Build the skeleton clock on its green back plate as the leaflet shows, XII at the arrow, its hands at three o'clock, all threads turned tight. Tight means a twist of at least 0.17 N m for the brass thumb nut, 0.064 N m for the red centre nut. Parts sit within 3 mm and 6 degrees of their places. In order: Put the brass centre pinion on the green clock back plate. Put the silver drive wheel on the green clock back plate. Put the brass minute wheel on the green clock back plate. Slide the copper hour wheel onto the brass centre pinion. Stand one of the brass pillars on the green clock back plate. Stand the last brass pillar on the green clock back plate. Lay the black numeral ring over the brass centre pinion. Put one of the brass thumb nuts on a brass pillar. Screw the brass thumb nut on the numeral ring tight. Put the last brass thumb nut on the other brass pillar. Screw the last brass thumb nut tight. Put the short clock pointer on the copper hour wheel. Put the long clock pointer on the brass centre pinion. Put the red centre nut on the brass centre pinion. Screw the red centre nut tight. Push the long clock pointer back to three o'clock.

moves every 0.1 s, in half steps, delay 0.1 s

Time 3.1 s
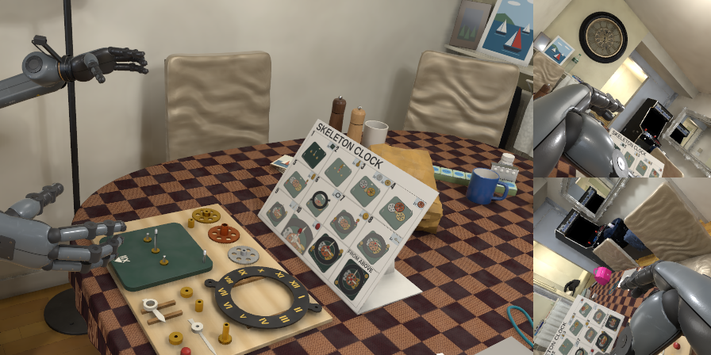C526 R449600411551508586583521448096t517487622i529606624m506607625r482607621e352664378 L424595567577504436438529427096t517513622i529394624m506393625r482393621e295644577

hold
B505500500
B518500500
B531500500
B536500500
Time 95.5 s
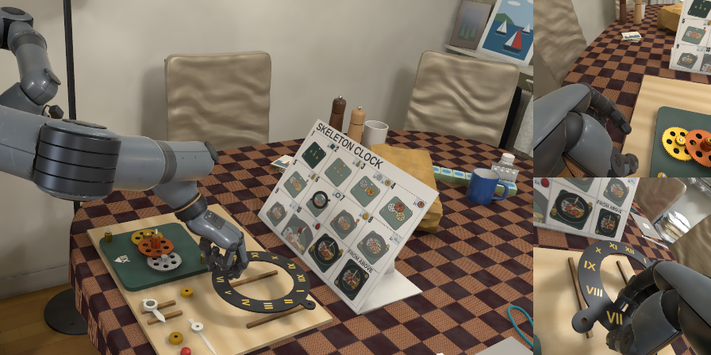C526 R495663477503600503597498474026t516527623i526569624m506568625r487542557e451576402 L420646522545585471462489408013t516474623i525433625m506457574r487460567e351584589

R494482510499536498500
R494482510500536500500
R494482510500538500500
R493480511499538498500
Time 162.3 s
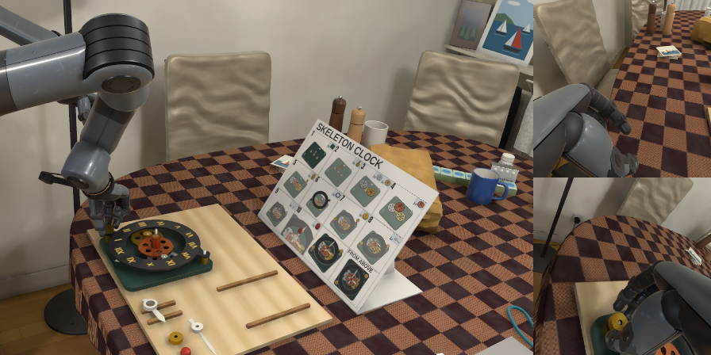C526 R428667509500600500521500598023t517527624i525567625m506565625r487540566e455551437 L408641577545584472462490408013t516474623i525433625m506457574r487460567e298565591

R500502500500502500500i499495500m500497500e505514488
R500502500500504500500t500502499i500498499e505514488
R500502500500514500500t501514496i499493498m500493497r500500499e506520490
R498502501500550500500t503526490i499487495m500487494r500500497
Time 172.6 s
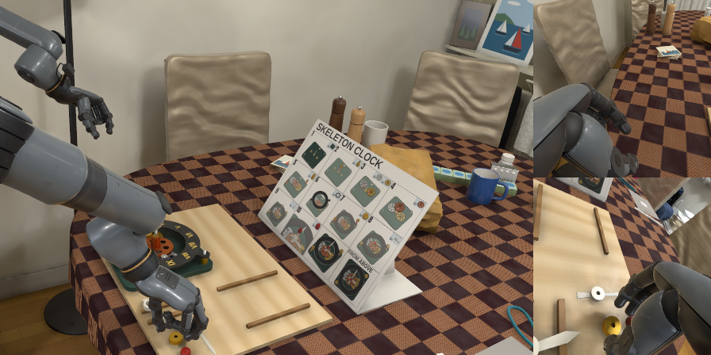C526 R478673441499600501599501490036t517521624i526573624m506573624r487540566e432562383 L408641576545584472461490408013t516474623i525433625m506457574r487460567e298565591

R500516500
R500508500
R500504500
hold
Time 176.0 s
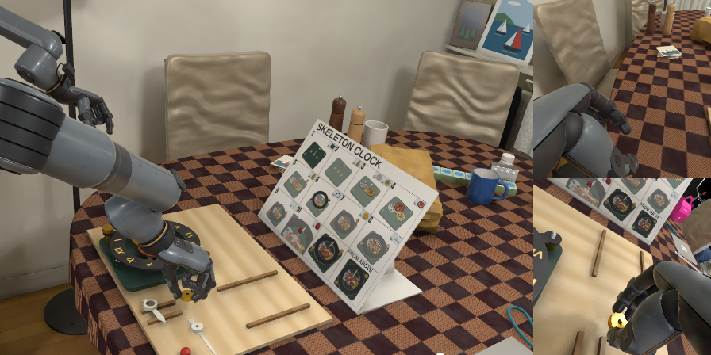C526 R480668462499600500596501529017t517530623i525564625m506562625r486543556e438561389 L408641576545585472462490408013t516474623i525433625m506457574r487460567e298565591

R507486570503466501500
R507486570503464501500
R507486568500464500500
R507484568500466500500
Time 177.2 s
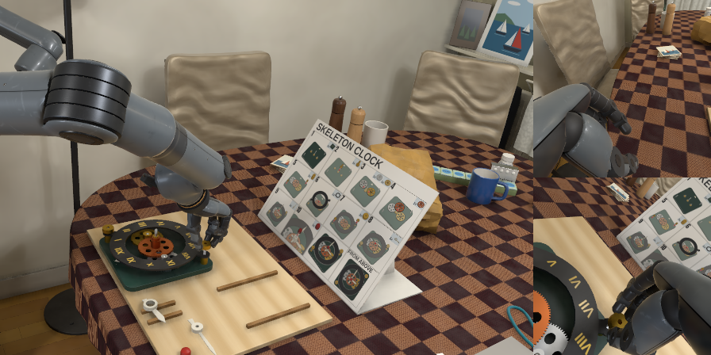C526 R484664498499600501562500579017t517530623i525564625m506562625r486543556e452560411 L408641576545584472462490408013t516474623i525433625m506457574r487460567e298565591

hold
hold
R500500500
R500504500
R501506502
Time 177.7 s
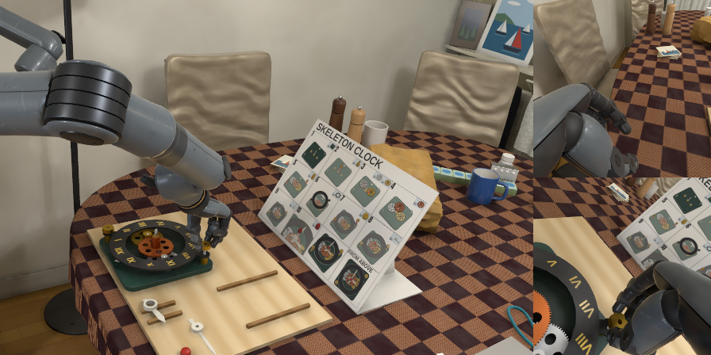C526 R484664498499600501562500579017t517530623i525564625m506562625r486543556e453560411 L408641576545584472461490408013t516474623i525433625m506457574r487460567e298565591

R501508502
R500508500
R500508500
R500506500
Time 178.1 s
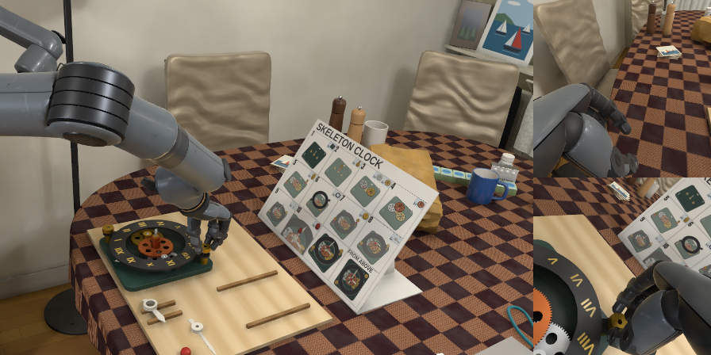C526 R484666498499600501562500579017t517530623i525564625m506562625r486543556e453561412 L408641576545584472461490408013t516474623i525433625m506457574r487460567e298565591

R500504500
hold
Rt500506499i500497499m500497499
Rt500505499i500498499m500498499r500500501
Rr500500502
Rt500507498i500497499m500497498
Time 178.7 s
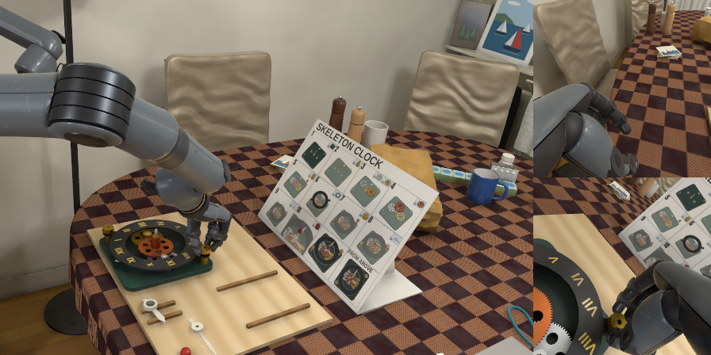C526 R484667498499600501562500579017t517529624i525564624m506562625r486543557e454562412 L408641576545584472462490408013t516474623i525433625m506457574r487460567e298565591

R497502499499504498500t500511497i500495499m500495498
R497502499498514497500r500500499
R497504499499540498500
R498502501500566500500t501512497i500494498m500494498
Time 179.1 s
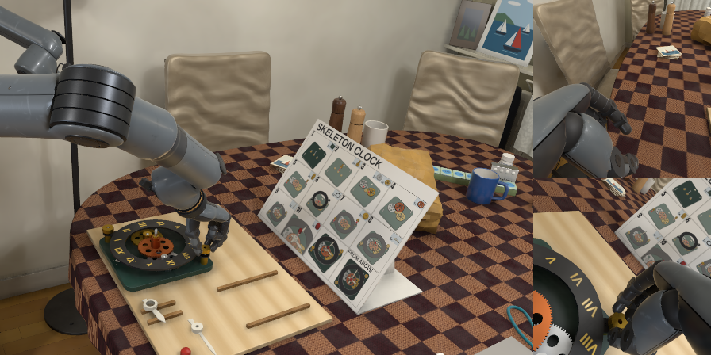C526 R483667498500600500568500573016t516530623i525564624m506562624r486543558e454562413 L408641576545584472462490408013t516474623i525433625m506457574r487460567e298565591

R498502501502584499500t502513496i500493498m500493497
R501502502501596497500t503515496i499492498m500492497
R501502502501606497500
R501500502502612499500
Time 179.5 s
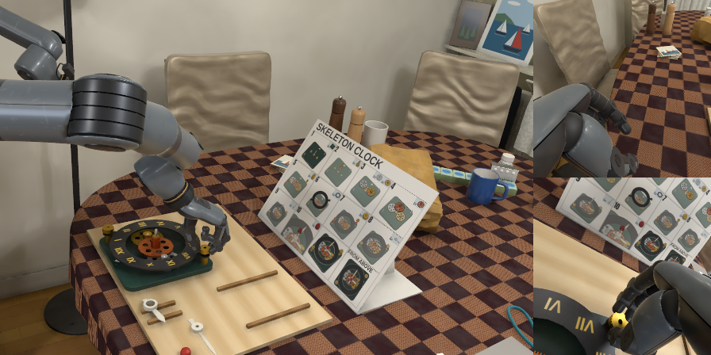C526 R483667498500600501598500517016t516531623i525563624m506562624r486543557e457566419 L408641576545585472462490408013t516474623i525433625m506457574r487460567e298565591

R501502502502612499500
R501502502500610500500e510532584
R501502502500610500500
R501502502500610500500
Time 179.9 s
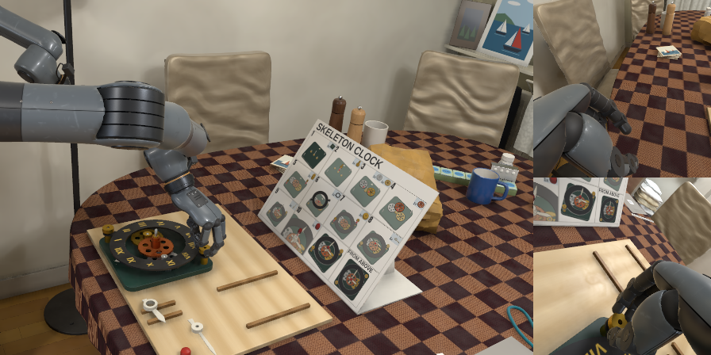C526 R484667498500600501580500440016t516530623i525563624m506562624r486543557e460573435 L408641576545584472461490408013t516474623i525433625m506457574r487460567e298565591

R500502500502610499500
R500502500502610499500
R500504500502610499500
R498504501502610499500
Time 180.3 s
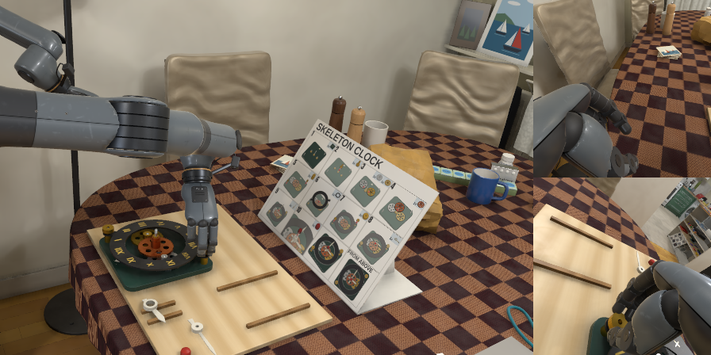C526 R484667498501600500510500400015t516530623i525563625m506562624r486543557e460582447 L408641576545585472462490408013t516474623i525433625m506457574r487460567e298565591

R498504501503592501500
R498504501503552501500
hold
hold
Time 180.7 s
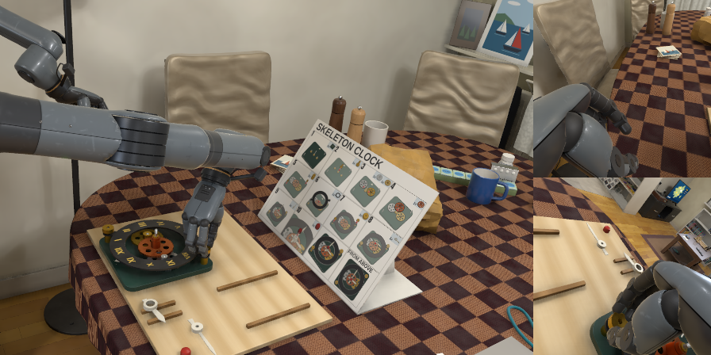C526 R484667498501600500457500409015t517530623i525563625m506561624r486543557e459589450 L408641576545585472461490408013t516474623i525433625m506457574r487460567e298565591

R500502500501498502500t501513496i500494498m500494498
R503502501501488502500t500505499i500497499m500498499
R501502502501450502500t500499500i500501500m500501500
R501500502498412501500i500501500m500501500
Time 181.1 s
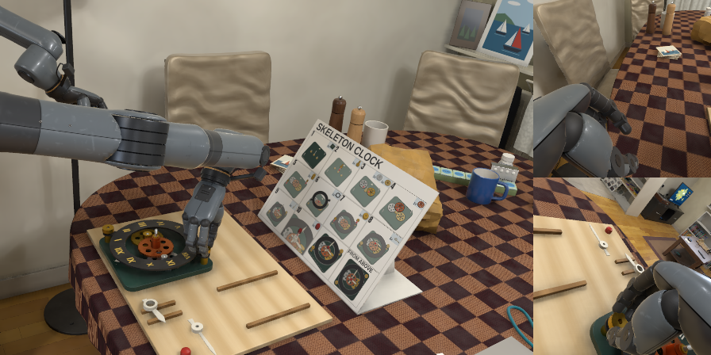C526 R484667498500600500465500406016t517530623i525564625m506562624r486543557e459589450 L408641576545584472461490408013t516474623i525433625m506457574r487460567e298565591

R500500500498392501500t500498500i500501500m500501500
R500500500498390501500t500498500i500502500m500502500
R500500500498390501500t500495500i500504500m500505500
R498500501497392502500t500495500i500505500m500508500r500499504
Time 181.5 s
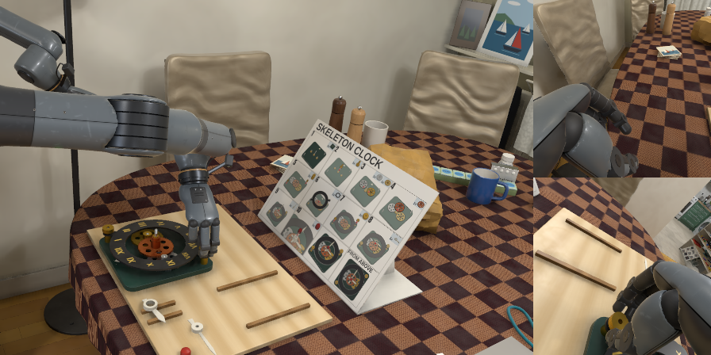C526 R484667498500600500542500409021t517528624i525566625m506565624r486543557e460581445 L408641576545584471461490408013t516474623i525433625m506457574r487460567e297565591

R498500501497392502500m500506500r500498506
R497500499498390501500m500503500r500498507
R496500498498390501500r500499505e490462424
R496500498498392501500m500499500r500500504
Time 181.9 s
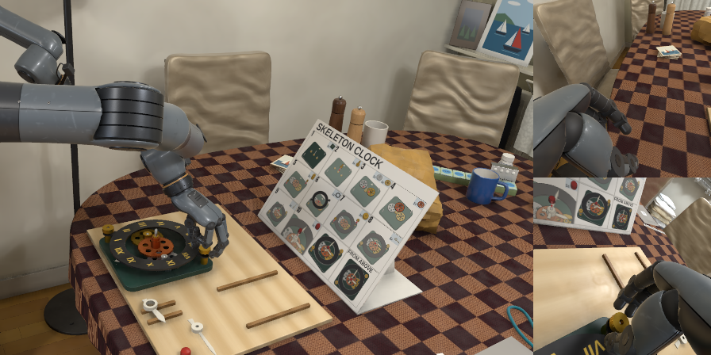C526 R483668498500600500595500470031t517523624i526570625m506571624r487540564e460572433 L408641577545584471461490408013t516474623i525433625m506457574r487460567e297565591

R499500498499392503500
R501498497499394503500
R501498497499410503500e479480445
R501500497499428503500e486480471
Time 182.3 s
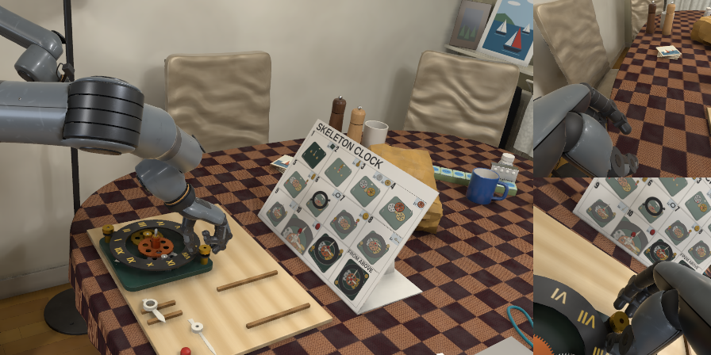C526 R483667498500600499588500548031t517523624i526570625m506570624r487540567e456566416 L408641576545584471461490408013t516474623i525433625m506457574r487460567e298565591

R502500499501436502500
R504498500503454501500
R507498500503480501500
hold
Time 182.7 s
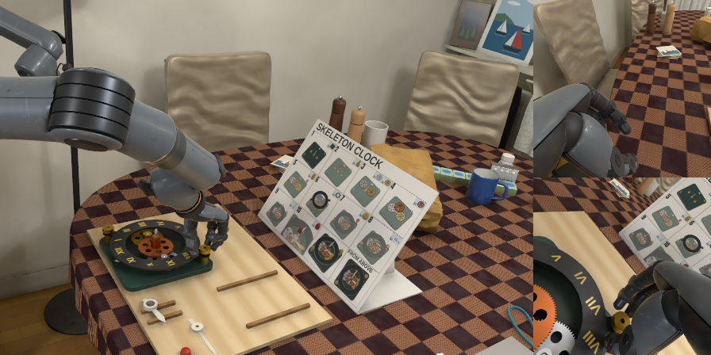C526 R483667498501600500562500579031t517523624i526570625m506570624r487541567e454563412 L408641576545584472461490408013t516474623i525433625m506457574r487460567e297565591

hold
Ri500499500
Rt500505500i500495500m500495500
R502500499
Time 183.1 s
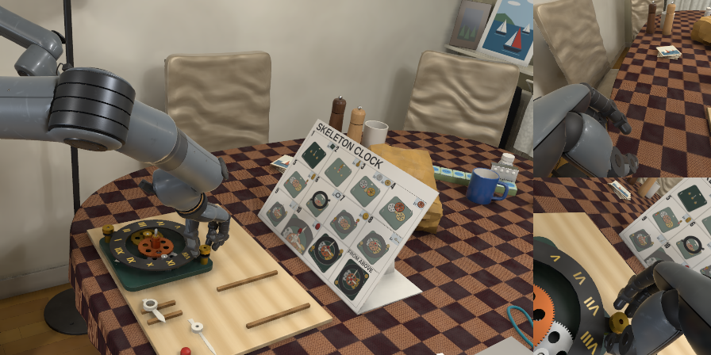C526 R483667498500600500562500579030t517523624i526570625m506570624r487541567e454563412 L408641576545584472462490408013t516474623i525433625m506457574r487460567e297565591

R502500499500502500500t500505500i500495500m500495500
R500500500500504500500t500504500i499495500m500495500
R500500500500506500500t500504500i500497500m500495500
R499500498500512500500t500499500i500500499m500495500
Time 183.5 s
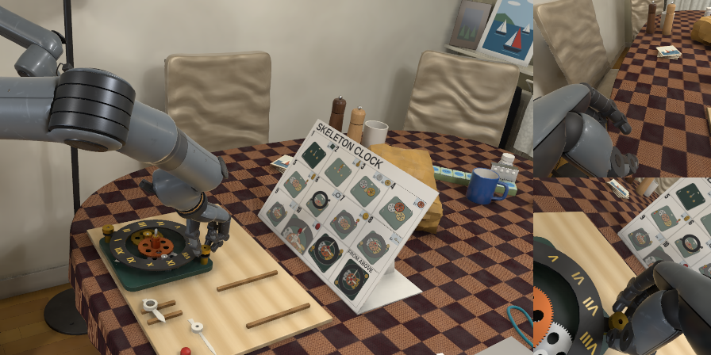C526 R483667498500600500563500577019t517529624i525565625m506563625r487541567e454563412 L408641576545584472462490408013t516474623i525433625m506457574r487460567e297565591

R497502499498538501500t500503499i500497499m500499499
R498502501500568500500t501509497i499493498m500497498r500500498
R498500501501586497500t501515496i499491498m500493497r500500497
R501498502501600497500t502515496i499491498m500492497e521516560
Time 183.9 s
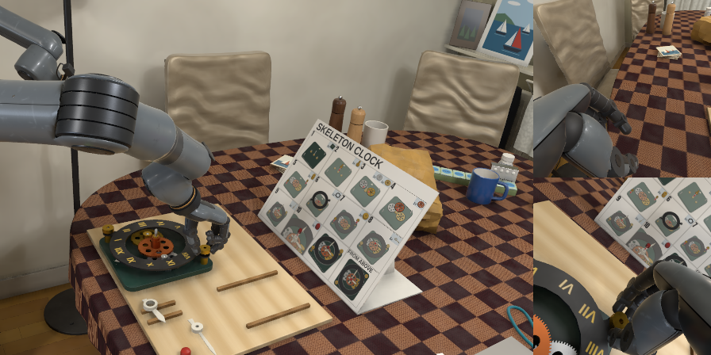C526 R483667498499600500586501551017t516530623i525564625m506563624r487541566e455565413 L408641576545585472462490408013t516474623i525433625m506457574r487460567e297565591

R501498502501608497500r500500497
R501498502501610497500r500500497
R501498502501610497500
R501498502501610497500m500494498r500500497
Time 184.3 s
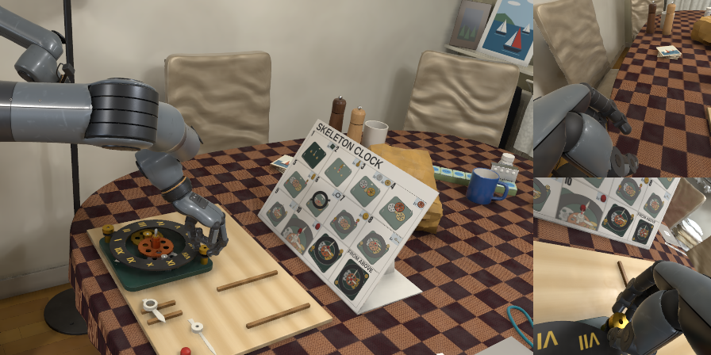C526 R483668498500600500597501474016t516530623i525563625m506562624r487541562e459570427 L408641576545585472462490408013t516474623i525433625m506457574r487460567e297565591

R501498502502610499500e504534574
R501498502502610499500
R500498500502610499500m500494497r500501498
R502498499502610499500
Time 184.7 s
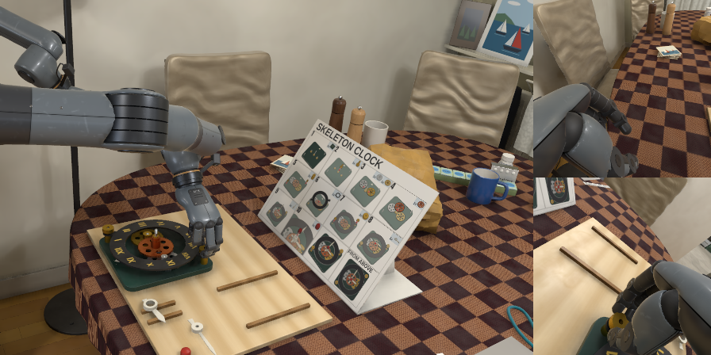C526 R484668498500600500547500412016t516530623i525563625m506562625r487541559e460577442 L408641576545585472462490408013t516474623i525433625m506457574r487460567e297566591

R502498499502610499500
R500498500502608499500r500501498
R500498500502590499500
R500498500500546500500
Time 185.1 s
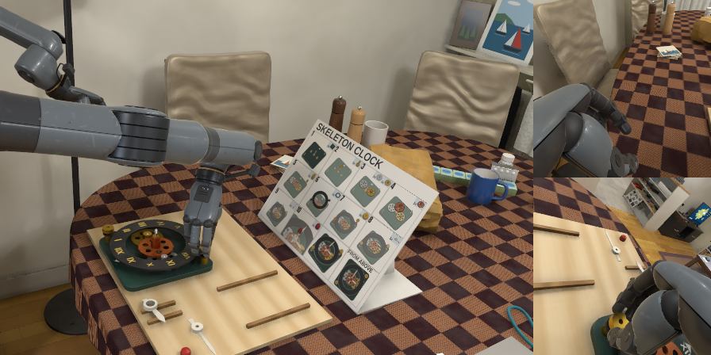C526 R484668498500600500469500405016t516530623i525563625m506562624r487542557e459587450 L408641576545585472462490408013t516474623i525433625m506457574r487460567e297566591

R500498500500512500500
Rt503512497m500495498
Rt503509498i499494498m500496499r500501500
hold
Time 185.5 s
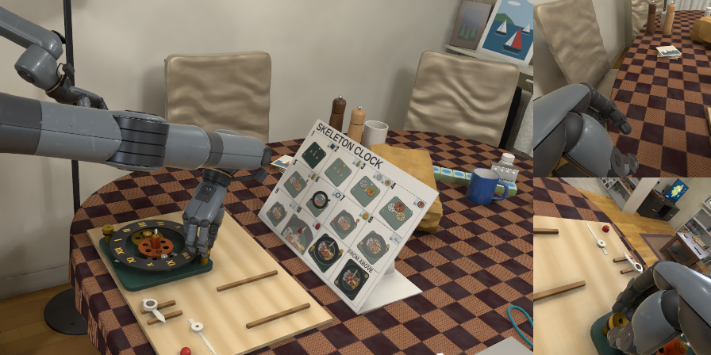C526 R484668498500600499457500410016t516530623i525563625m506562624r486542556e459589450 L408641576545584472461490408013t516474623i525433625m506457574r487460567e297566591

hold
R501498502t502510497
hold
Ri499492498
Rt502512497m500495498
Rt502513496i499491497m500494497
Rt502511497i499492498m500495498
R500498500500498500500t501504499i500497499m500498499
R500498500500492500500t500499500i500501500m500501500
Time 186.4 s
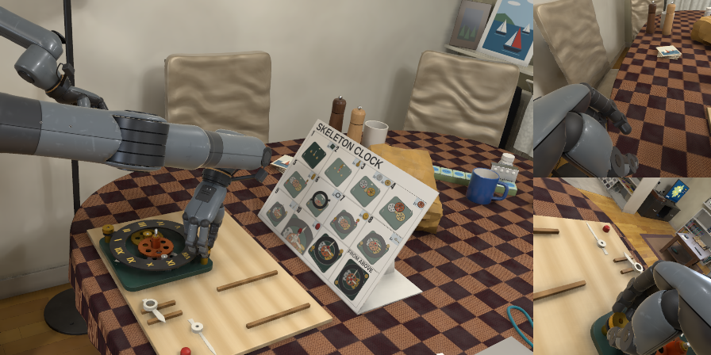C526 R484668498500600500458500409016t517530623i525564625m506562625r486543556e459589451 L408641576545584472461490408013t516474623i525433625m506457574r487460567e297566591

R500498500500456500500t500499500i500501500
R500498500500414500500t500498500i500502500m500502500
R500498500498394501500t500497500i500502500m500502500
R498498501497390502500t500495500i501505500m500506500r500499501
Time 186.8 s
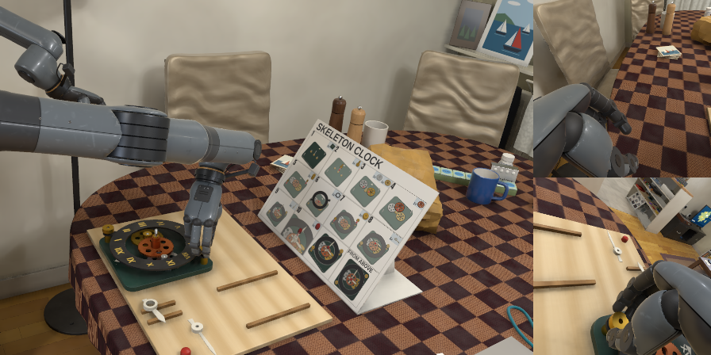C526 R484668498500600500490501401020t517529623i525566625m506564625r486543556e460585449 L408641576545584472462490408013t516474623i525433625m506457574r487460567e297566591

R498500501497392502500m500507500r500499505
R497502499498392501500t500497500m500505499
R497500499498392501500m500501499r500499505
R497498499498392501500m500499500r500499505
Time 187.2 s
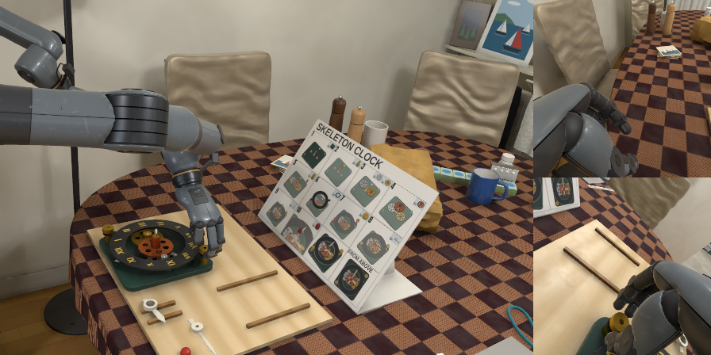C526 R484668499500600500566500425030t517524623i526571625m506571625r487542560e460576441 L408641577545584471461490408013t516474623i525433625m506457574r487460567e297566591

R497500499498390501500r500499504
R499500498498390501500r500499504e486466420
R498500497498392501500
R498500497499394503500
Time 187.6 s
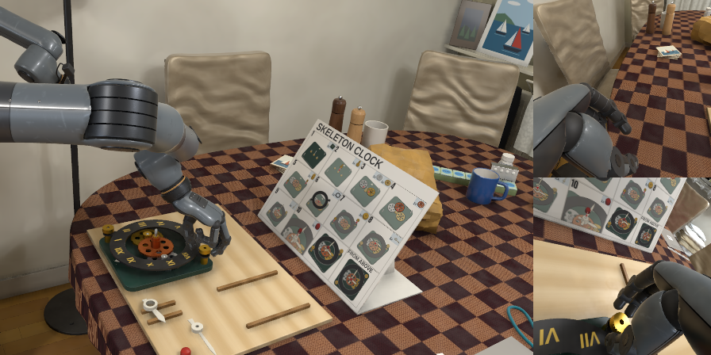C526 R483667499500600500600500499031t517524623i526571625m506571625r487541565e459569425 L408641576545584471461490408013t516474623i525433625m506457574r487460567e297565591

R501500497499408503500
R502498496499426503500e484478470
R502500496499434503500
R504498500501452502500
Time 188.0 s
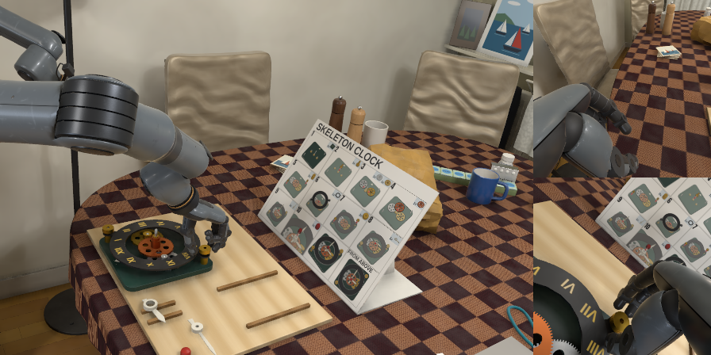C526 R483667498500600499577501563031t517524623i526571625m506570625r487540567e454564413 L408641576545584472461490408013t516474623i525433625m506457574r487460567e298565591

R507498500503478501500
hold
hold
hold
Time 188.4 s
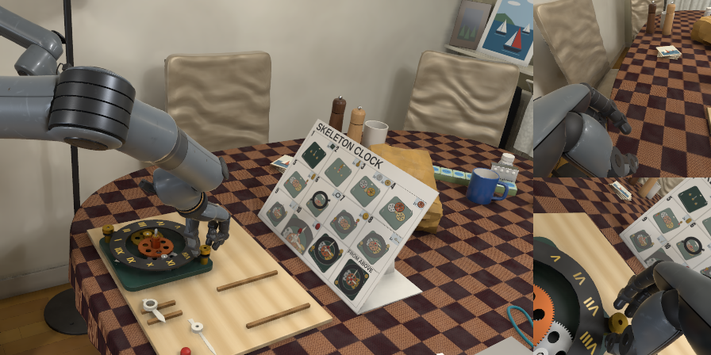C526 R483667498500600500561500579031t517524623i526571625m506570625r487540567e454563412 L408641576545584472461490408013t516474623i525433625m506457574r487460567e297565591

hold
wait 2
R501502497
hold
R500500500
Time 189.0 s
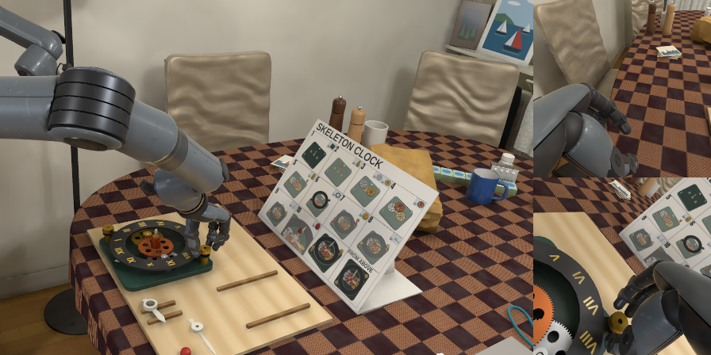C526 R483667498500600500562500579031t517524623i526571625m506570625r487540567e454563412 L408641576545584472462490408013t516474623i525433625m506457574r487460567e297565591

hold
Rt500502500i500495499m500497500
Rt500504500i499493499m500495500
Rm500495500
R500500500500502500500t500504500i500496500m500495500
R500500500500504500500t500503500i500499500m500495500
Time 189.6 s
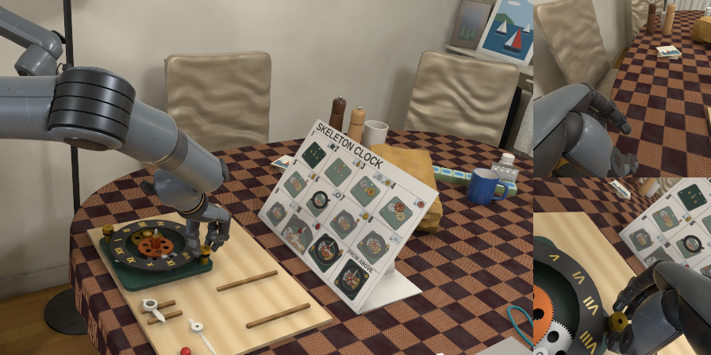C526 R483667498500600500562500579023t517527623i525565624m506566625r487540567e454563412 L408641576545584472461490408013t516474623i525433625m506457574r487460567e297565591

R500500500500504500500t500503500i500501500m500495500
R497500499500510500500t500501500i500499500m500499499
R497502499500538500500t501507498i500495499m500497498r500500498
R498502501500568500500t501512497i499493499m500494497r500500497
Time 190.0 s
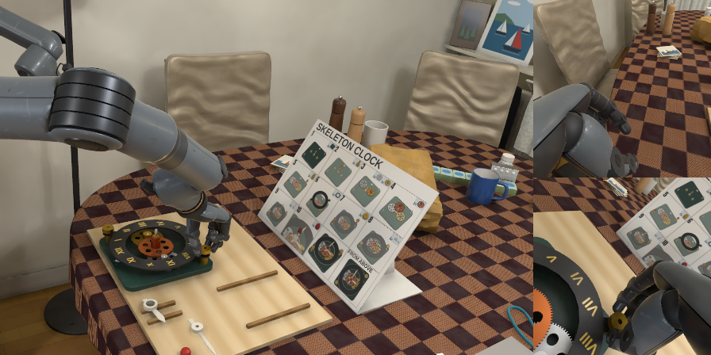C526 R484667498500600500565500576019t517528624i525565625m506563625r487540567e454563412 L408641576545584472461490408013t516474623i525433625m506457574r487460567e297565591

R499500503501588497500t501513496i499492498m500492497
R501500502501600497500t502513496i499492498m500492497r500500497
R501500502501608497500t502513496m500492497r500500497
R501498502501612497500r500500497e520524586
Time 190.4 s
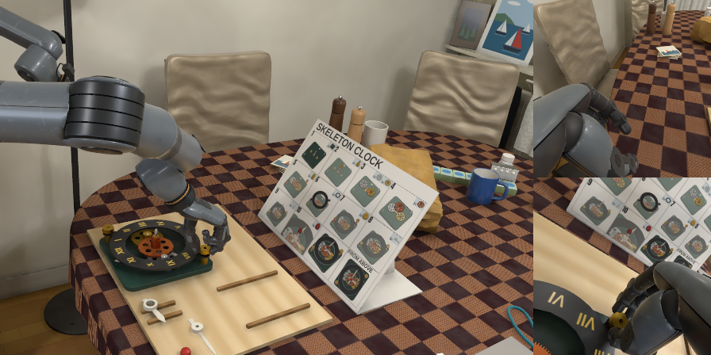C526 R483667498499600500597501525016t516531623i525563625m506563624r487540563e457567419 L408641576545585472462490408013t516474623i525433625m506457574r487460567e297565591

R501498502501612497500t502514496r500500497
R501498502501612497500
R501498502501610497500r500501497
R503498501502610499500
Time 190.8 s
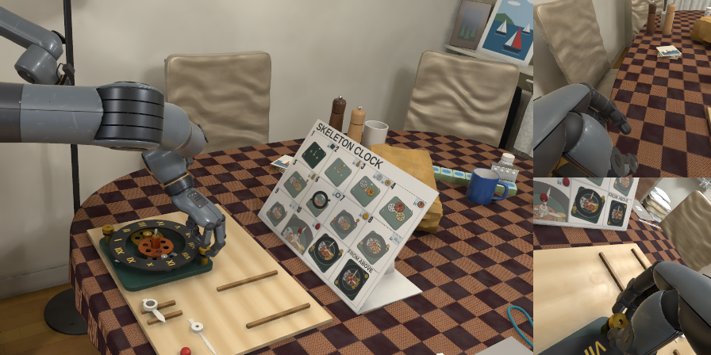C526 R484668498500600500584500446016t516530623i525562625m506562624r487540560e460574436 L408641576545585472462490408013t516474623i525433625m506457574r487460567e297565591

R502498499502610499500
R502500499502610499500r500501499
R502500499502612499500
R500498500502608499500
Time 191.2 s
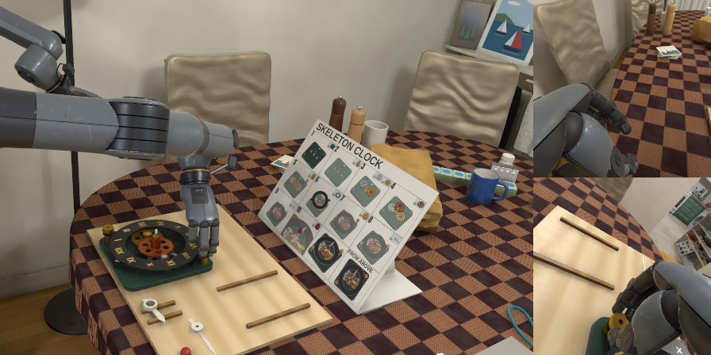C526 R484668498500600500517500402016t516530623i525562625m506562624r487542558e460583447 L408641576545585472462490408013t516474623i525433625m506457574r487460567e297565591

R500498500502588499500
R500498500502546499500
hold
R501498502500502500500
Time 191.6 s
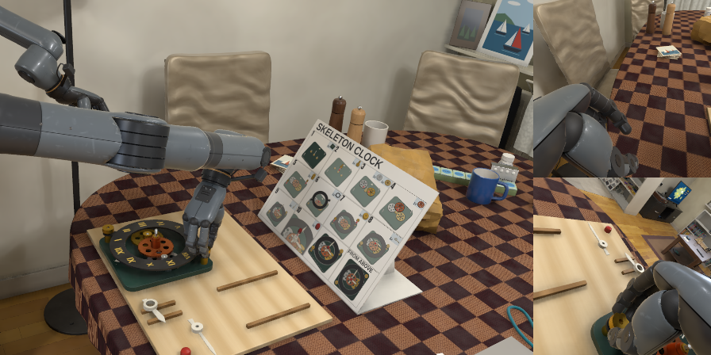C526 R484668498500600500458500409016t516530623i525562625m506562624r487542557e459590450 L408641576545585472461490408013t516474623i525433625m506457574r487460567e297565591

hold
hold
R500498500500496500500t502508498i500496499m500496499
R500498500500488500500t500501500i500499500m500499500
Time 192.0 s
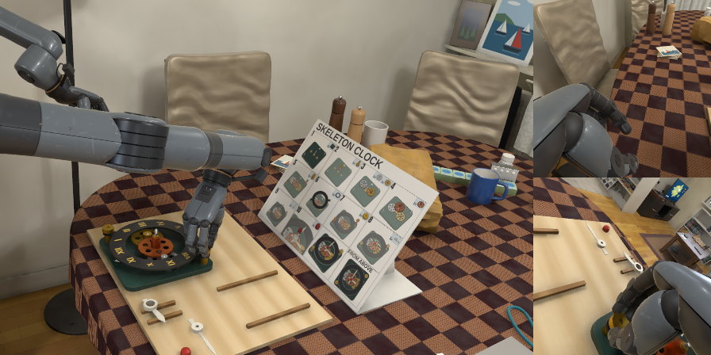C526 R484668498500600500457500410016t516531623i525563625m506563624r487542557e459590450 L408641576545584472461490408013t516474623i525433625m506457574r487460567e297565591

R500500500500452500500t500499500i500501500m500501500
R500500500500412500500t500498500i500501500m500501500
R500500500498394501500t500498500i500502500m500502500e507452480
R500500500497390502500t500497500i500502500m500503500
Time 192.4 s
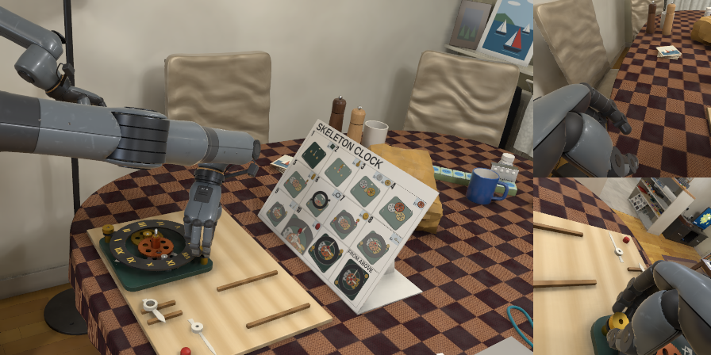C526 R484668498500600500491501400019t516529623i525564625m506564625r487542557e460586449 L408641576545584472461490408013t516474623i525433625m506457574r487460567e297565591

R498500501497390502500t500495500i501506499m500506499r500499503
R497498499498390501500t500495500r500499505
R497498499498392501500t500497500i500504500m500503500r500499505
R497500499498392501500r500499506
